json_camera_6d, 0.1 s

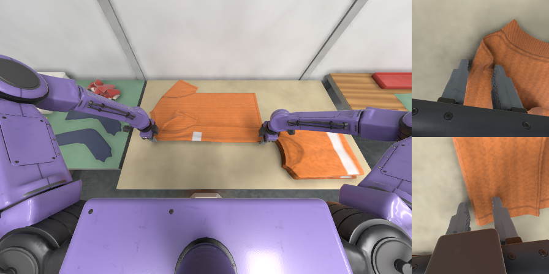R 311 11 760, 0 39 92, 0 -92 39, 35. L -287 -1 767, 0 39 92, 0 -92 39, 35. Base. Head 0 62. Camera 1501, 0 -47 -88
{"right": {"position": [0.311, 0.011, 0.760], "rotation": [-1.000, -0.001, 0.003, 0.002, -0.921, 0.388], "gripper": 0.035}, "left": {"position": [-0.287, -0.001, 0.767], "rotation": [-1.000, 0.000, 0.000, 0.000, -0.920, 0.392], "gripper": 0.035}, "base": [0.000, 0.000, 0.000], "head": [0.001, 1.083]}

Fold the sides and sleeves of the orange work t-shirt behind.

{"right": {"position": [0.311, 0.015, 0.765], "rotation": [-1.000, 0.000, 0.002, 0.001, -0.922, 0.388], "gripper": 0.035}, "left": {"position": [-0.286, 0.005, 0.771], "rotation": [-1.000, 0.000, 0.000, 0.000, -0.920, 0.392], "gripper": 0.035}, "base": [0.000, 0.000, 0.000], "head": [-0.001, 1.082]}
